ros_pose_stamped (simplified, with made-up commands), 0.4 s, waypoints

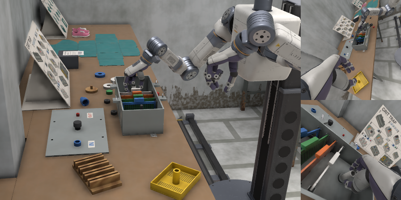R 555 -130 66, 0 0 -100, 100 -2 0, 21, tips 16 22 124, 15 71 126, 6 44 68, -10 40 61, -22 40 55. L 381 481 318, 0 0 -100, -65 76 0, 24, tips 15 -28 124, 24 -66 125, 6 -66 125, -10 -40 66, -21 -39 60. Base. Camera 792 1525 752, -17 -90 -40, -98 18 3
right_pose: {position: {x: 0.5548, y: -0.1304, z: 0.0659}, orientation: {x: 0.715, y: 0.699, z: -0.001, w: 0.001}}
right_gripper: {position: 0.0211}
right_thumb: {thumb_x: 0.0156, thumb_y: 0.0215, thumb_z: 0.1240}
right_index: {index_x: 0.0148, index_y: 0.0715, index_z: 0.1256}
right_middle: {middle_x: 0.0062, middle_y: 0.0438, middle_z: 0.0683}
right_ring: {ring_x: -0.0099, ring_y: 0.0403, ring_z: 0.0609}
right_little: {little_x: -0.0219, little_y: 0.0399, little_z: 0.0553}
left_pose: {position: {x: 0.3811, y: 0.4806, z: 0.3181}, orientation: {x: -0.344, y: 0.939, z: -0.001, w: 0.002}}
left_gripper: {position: 0.0236}
left_thumb: {thumb_x: 0.0146, thumb_y: -0.0276, thumb_z: 0.1245}
left_index: {index_x: 0.0238, index_y: -0.0661, index_z: 0.1254}
left_middle: {middle_x: 0.0058, middle_y: -0.0663, middle_z: 0.1252}
left_ring: {ring_x: -0.0099, ring_y: -0.0403, ring_z: 0.0660}
left_little: {little_x: -0.0212, little_y: -0.0387, little_z: 0.0599}
base: {forward: 0.0000, left: 0.0000, turn_left: 0.000}

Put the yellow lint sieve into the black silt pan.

right_pose: {position: {x: 0.5550, y: -0.1303, z: 0.0685}, orientation: {x: 0.715, y: 0.699, z: -0.001, w: 0.001}}
right_gripper: {position: 0.0193}
right_thumb: {thumb_x: 0.0154, thumb_y: 0.0229, thumb_z: 0.1239}
right_index: {index_x: 0.0149, index_y: 0.0709, index_z: 0.1257}
right_middle: {middle_x: 0.0061, middle_y: 0.0434, middle_z: 0.0734}
right_ring: {ring_x: -0.0099, ring_y: 0.0401, ring_z: 0.0646}
right_little: {little_x: -0.0209, little_y: 0.0389, little_z: 0.0593}
left_pose: {position: {x: 0.3811, y: 0.4805, z: 0.3178}, orientation: {x: -0.344, y: 0.939, z: -0.001, w: 0.001}}
left_gripper: {position: 0.0238}
left_index: {index_x: 0.0234, index_y: -0.0668, index_z: 0.1254}
left_middle: {middle_x: 0.0058, middle_y: -0.0662, middle_z: 0.1252}
left_ring: {ring_x: -0.0100, ring_y: -0.0406, ring_z: 0.0652}
left_little: {little_x: -0.0209, little_y: -0.0387, little_z: 0.0600}
base: {forward: 0.0000, left: 0.0001, turn_left: 0.000}
